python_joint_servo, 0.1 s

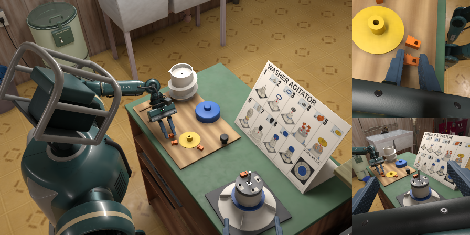R joints 9 40 25 111 -61 80 -53, 415 -276 337, 36 93 -6, 93 -36 11, 110. L joints -11 64 -3 97 -75 71 -84, 361 350 35, 11 -66 -74, -99 -16 0, 23. Torso joints 454. Base. Camera 164 -701 1202, 15 69 -71, 95 -29 -8
right.servo_j([0.162, 0.702, 0.431, 1.939, -1.065, 1.399, -0.932])
right.gripper.move(0.110)
left.servo_j([-0.184, 1.114, -0.048, 1.688, -1.311, 1.247, -1.470])
left.gripper.move(0.023)
torso.move(0.454)
base.move(0.000, 0.000, 0.000)

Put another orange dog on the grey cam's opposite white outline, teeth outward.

left.servo_j([-0.185, 1.155, -0.019, 1.757, -1.289, 1.251, -1.397])
left.gripper.move(0.020)
